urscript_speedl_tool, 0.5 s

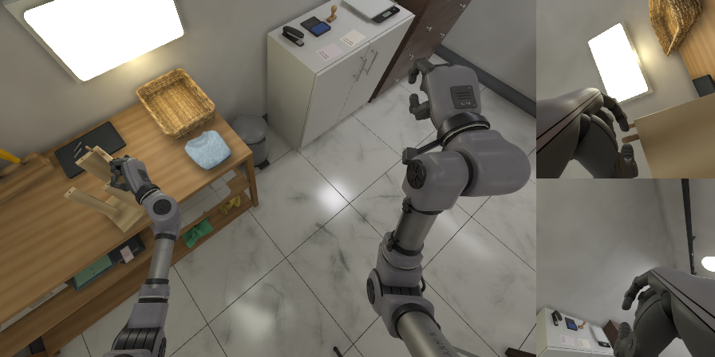R 293 359 362, 4 68 74, -9 -73 68, 8, tips 15 30 108, 22 62 110, 5 43 74, -11 40 66, -27 38 59. L -458 619 299, -99 12 11, -7 25 -96, 8, tips 16 -30 109, 22 -62 110, 5 -43 73, -11 -40 65, -27 -37 58. Base. Head 0 66. Camera 1676, 0 91 41, 100 0 0

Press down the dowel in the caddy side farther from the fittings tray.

speedl(in_tool([0.000, 0.000, 0.000, 0.00, 0.00, 0.00]), a=5) # right
rq_move(234) # right
set_thumb([0.000, 0.000, 0.000]) # right
set_index([0.000, 0.000, 0.000]) # right
set_middle([0.000, 0.000, 0.000]) # right
set_ring([0.000, 0.000, 0.000]) # right
set_little([0.000, 0.000, 0.000]) # right
speedl(in_tool([-0.034, -0.012, -0.054, 0.00, -0.02, 0.00]), a=5) # left
rq_move(233) # left
set_thumb([0.000, 0.000, 0.000]) # left
set_index([0.000, 0.000, 0.000]) # left
set_middle([0.000, 0.000, 0.002]) # left
set_ring([0.000, 0.000, 0.000]) # left
set_little([0.000, 0.000, 0.000]) # left
set_base([0.000, 0.000, 0.000])
set_head([0.00, 0.00])
